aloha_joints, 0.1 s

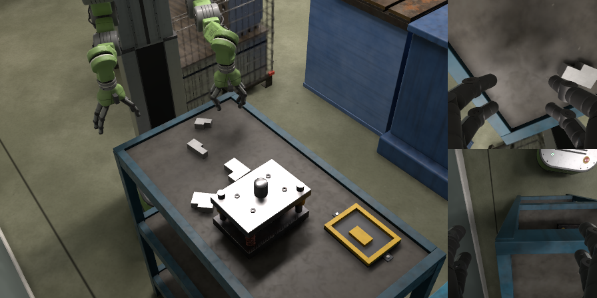R joints 16 -28 93 54 104 165 -11, 443 -301 1051, 0 0 -100, -17 99 0, 126, tips 18 -74 147, 18 74 147, -18 74 147, -18 -74 147. L joints -13 7 80 21 126 139 -150, 562 85 1051, 0 0 -100, -34 -94 0, 59, tips 18 38 147, 18 -37 147, -18 -37 147, -18 37 147. Torso joints 791. Base. Camera 1841 -509 2152, -67 29 -69, 45 89 -5
[-0.227, 0.128, 1.399, 0.370, 2.208, 2.431, -2.621, 0.47, 0.018, 0.038, 0.147, 0.018, -0.037, 0.147, -0.018, -0.037, 0.147, -0.018, 0.037, 0.147, 0.272, -0.485, 1.616, 0.936, 1.823, 2.881, -0.186, 1.00, 0.018, -0.074, 0.147, 0.018, 0.074, 0.147, -0.018, 0.074, 0.147, -0.018, -0.074, 0.147, 0.791, 0.000, 0.000, 0.000]

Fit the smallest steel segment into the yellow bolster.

[-0.226, 0.129, 1.397, 0.371, 2.209, 2.430, -2.621, 0.47, 0.018, 0.038, 0.147, 0.018, -0.038, 0.147, -0.018, -0.038, 0.147, -0.018, 0.038, 0.147, 0.272, -0.484, 1.616, 0.936, 1.822, 2.881, -0.185, 1.00, 0.018, -0.074, 0.147, 0.018, 0.074, 0.147, -0.018, 0.074, 0.147, -0.018, -0.074, 0.147, 0.791, -0.002, 0.046, -0.091]
